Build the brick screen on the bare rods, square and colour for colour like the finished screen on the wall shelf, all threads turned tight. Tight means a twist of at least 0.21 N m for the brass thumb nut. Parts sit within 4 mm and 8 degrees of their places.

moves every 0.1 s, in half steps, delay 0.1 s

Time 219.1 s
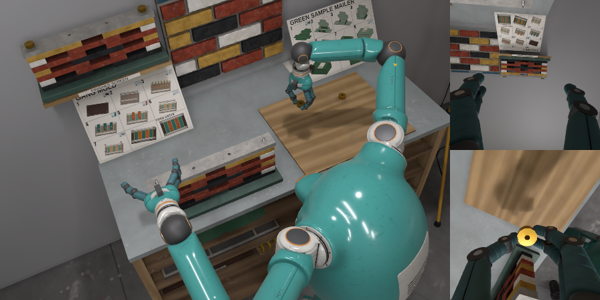C550 R537804554501600499582499443020t500482644i512521646m488519646e613753555 L425743433460525588409500459126t500575645i512426647m488426647e488746320

R405472413499452502500e394490504
R406484414497454501500e390494498
R410490420500456500500e393496491
R429500437500464500500e413502489
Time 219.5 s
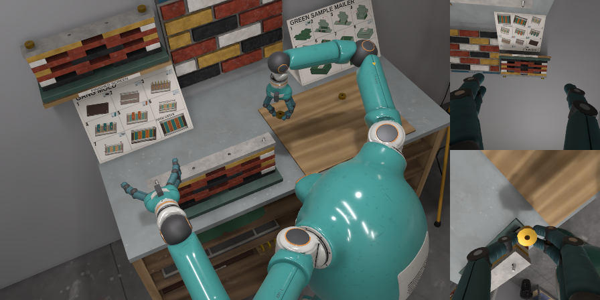C550 R517799536501600499597498475020t500482644i512521646m488519646e590751556 L425743433460525588409500459126t500575645i512426647m488426647e488746320

R450498454499476502500e442500488
R475500476499488502500
hold
hold
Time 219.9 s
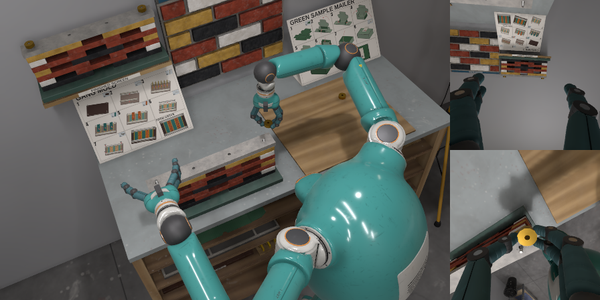C550 R507799527501600499600499491020t500482644i512521646m488519646e576751554 L425743433460525588409500459126t500575645i512426647m488426647e488746320

hold
R493500482
R484500461
R479502447
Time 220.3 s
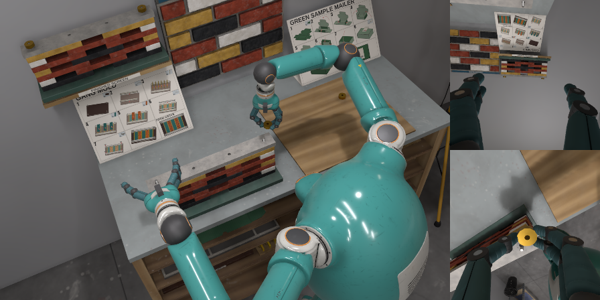C550 R506799525501600499600499490020t500482644i512521646m488519646e575751554 L425743433460525588409500459126t500575645i512426647m488426647e488746320

R481502448
R486506466
R494508484
hold
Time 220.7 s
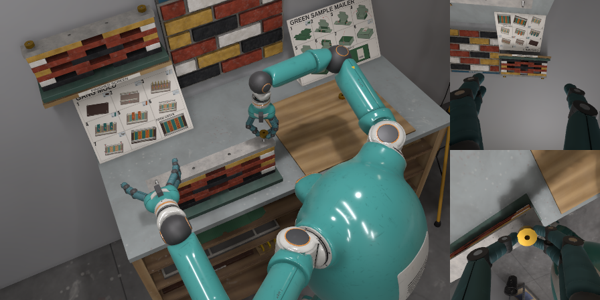C550 R503800516501600499600499490020t500482644i512521646m488519646e568751551 L425743433460525588409500459126t500575645i512426647m488426647e488746320

R500502500
hold
R500500500
Rt500530484i500471487
R500504500
R500508500
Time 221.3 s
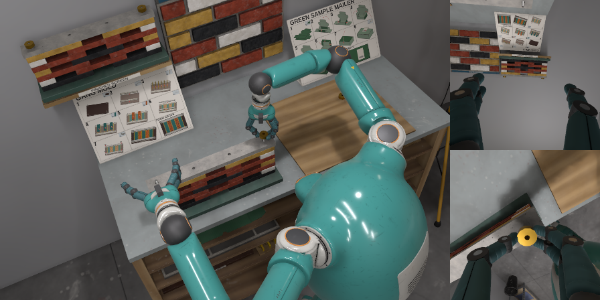C550 R503800516501600499600499490020t500482644i512521646m488519646e567751551 L425743433460525588409500459126t500575645i512426647m488426647e488746320

R500510500
R500510500
R500510500
R500510500
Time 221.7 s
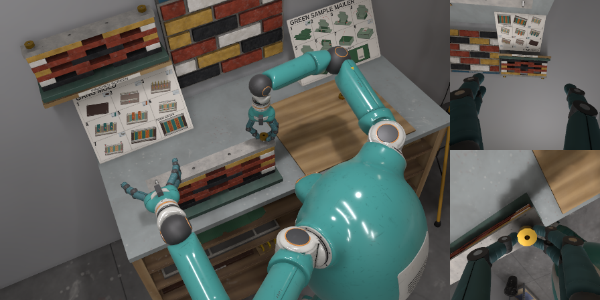C550 R503803516501600499600499490020t500482644i512521646m488519646e567752551 L425743433460525588409500459126t500575645i512426647m488426647e488746320

R500510500
R500510500
Re503496499
R500500500
